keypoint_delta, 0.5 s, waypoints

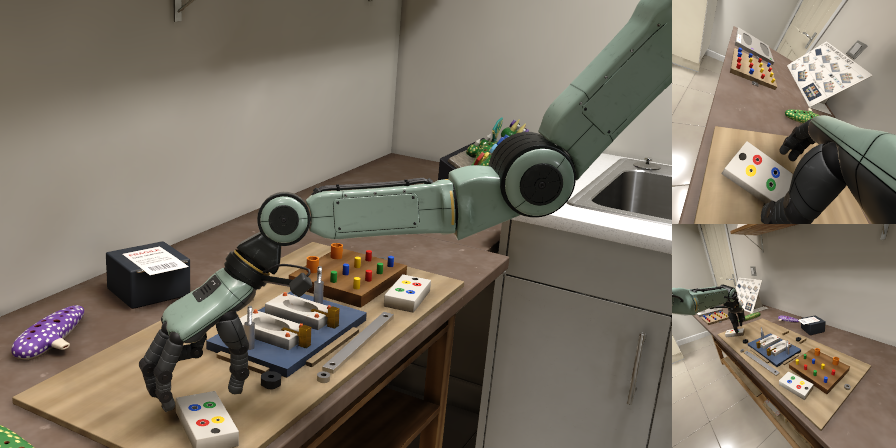R -156 616 1041, 0 100 0, -92 0 -40, 78, tips 19 8 149, 31 104 150, 8 104 150, -14 49 80. Base. Camera 1477, 2 33 94, 100 -5 0

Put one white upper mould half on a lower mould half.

R499526499484501493516501506t500508500i500490500m500490500r500500500
